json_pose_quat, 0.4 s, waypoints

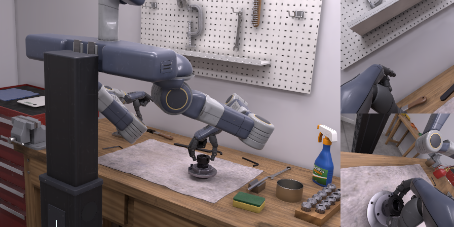R 439 -116 83, 0 -1 -100, -63 78 -1, 53, tips 15 12 124, 24 81 125, 6 81 126, -10 40 66, -22 39 59. L 601 300 161, 58 -22 -78, -79 10 -61, 69, tips 15 10 123, 15 -104 124, 6 -43 75, -10 -41 67, -21 -39 59. Base. Camera -932 -957 677, 78 57 -26, 60 -80 4
{"right": {"position": [0.439, -0.116, 0.083], "rotation": [0.003, 0.333, -0.943, 0.004], "gripper": 0.053, "thumb": [0.015, 0.012, 0.124], "index": [0.024, 0.081, 0.125], "middle": [0.006, 0.081, 0.126], "ring": [-0.010, 0.040, 0.066], "little": [-0.022, 0.039, 0.059]}, "left": {"position": [0.601, 0.300, 0.161], "rotation": [0.161, -0.607, 0.724, -0.286], "gripper": 0.069, "thumb": [0.015, 0.010, 0.123], "index": [0.015, -0.104, 0.124], "middle": [0.006, -0.043, 0.075], "ring": [-0.010, -0.041, 0.067], "little": [-0.021, -0.039, 0.059]}, "base": [0.000, 0.000, 0.000]}

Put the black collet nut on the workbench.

{"right": {"position": [0.439, -0.116, 0.082], "rotation": [0.001, -0.035, -0.999, 0.003], "gripper": 0.044, "thumb": [0.015, 0.017, 0.124], "index": [0.023, 0.076, 0.125], "middle": [0.006, 0.076, 0.126], "little": [-0.021, 0.039, 0.060]}, "left": {"position": [0.601, 0.299, 0.161], "index": [0.015, -0.104, 0.125], "middle": [0.006, -0.043, 0.074]}}
